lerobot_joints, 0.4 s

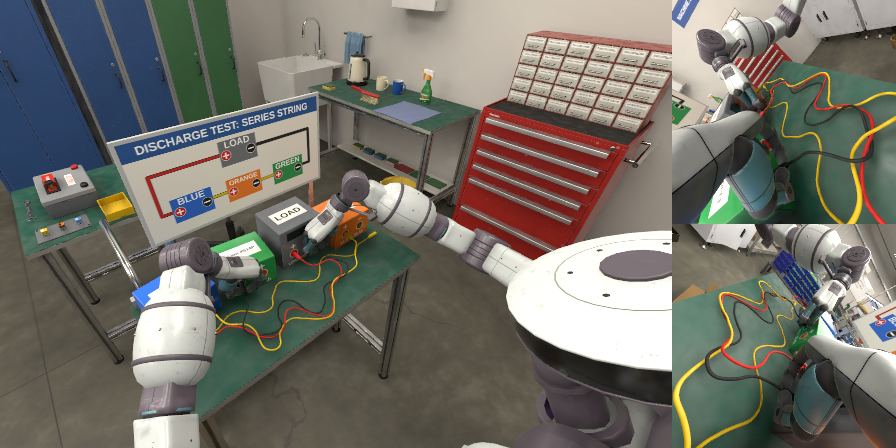R joints 95 35 -43 91 79 -78 -52, 848 -124 844, 31 -1 -95, 5 100 0, 0, tips 26 46 133, 29 69 136, 9 56 78. L joints 97 36 -45 87 87 -81 -62, 848 139 843, 28 -3 -96, 10 100 0, 0, tips 24 -44 133, 30 -69 135, 9 -55 79. Torso joints 271. Base. Camera 207 376 1571, 58 -54 -61, -67 -74 1
{"right_j1.pos": 94.9, "right_j2.pos": 35.4, "right_j3.pos": -42.9, "right_j4.pos": 91.4, "right_j5.pos": 79.4, "right_j6.pos": -78.2, "right_j7.pos": -52.2, "right_grip.pos": 0, "right_thumb_x.pos": 25.9, "right_thumb_y.pos": 45.5, "right_thumb_z.pos": 133.4, "right_index_x.pos": 28.9, "right_index_y.pos": 69.1, "right_index_z.pos": 136.4, "right_middle_x.pos": 8.7, "right_middle_y.pos": 56.1, "right_middle_z.pos": 78.3, "left_j1.pos": 97.3, "left_j2.pos": 36.0, "left_j3.pos": -44.8, "left_j4.pos": 86.5, "left_j5.pos": 87.5, "left_j6.pos": -81.2, "left_j7.pos": -62.2, "left_grip.pos": 0, "left_thumb_x.pos": 24.5, "left_thumb_y.pos": -43.8, "left_thumb_z.pos": 132.5, "left_index_x.pos": 30.0, "left_index_y.pos": -69.1, "left_index_z.pos": 134.8, "left_middle_x.pos": 8.9, "left_middle_y.pos": -55.3, "left_middle_z.pos": 79.4, "t1.pos": 271.3, "forward.pos": 0.0, "left.pos": 0.0, "turn_left.pos": 0.0}

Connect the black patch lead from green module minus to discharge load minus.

{"right_j1.pos": 94.9, "right_j2.pos": 35.3, "right_j3.pos": -42.9, "right_j4.pos": 91.2, "right_j5.pos": 79.4, "right_j6.pos": -78.1, "right_j7.pos": -52.5, "right_grip.pos": 0, "right_thumb_x.pos": 26.9, "right_thumb_y.pos": 63.5, "right_thumb_z.pos": 123.3, "right_index_x.pos": 30.5, "right_index_y.pos": 51.2, "right_index_z.pos": 124.9, "right_middle_x.pos": 8.7, "right_middle_y.pos": 56.1, "right_middle_z.pos": 78.1, "left_j1.pos": 97.9, "left_j2.pos": 35.0, "left_j3.pos": -45.0, "left_j4.pos": 84.4, "left_j5.pos": 87.9, "left_j6.pos": -81.8, "left_j7.pos": -63.8, "left_grip.pos": 0, "left_thumb_x.pos": 26.1, "left_thumb_y.pos": -60.7, "left_thumb_z.pos": 124.6, "left_index_x.pos": 30.5, "left_index_y.pos": -52.9, "left_index_z.pos": 126.0, "left_middle_x.pos": 8.9, "left_middle_y.pos": -55.3, "left_middle_z.pos": 79.3, "t1.pos": 271.4, "forward.pos": -0.1, "left.pos": 0.0, "turn_left.pos": 0.0}
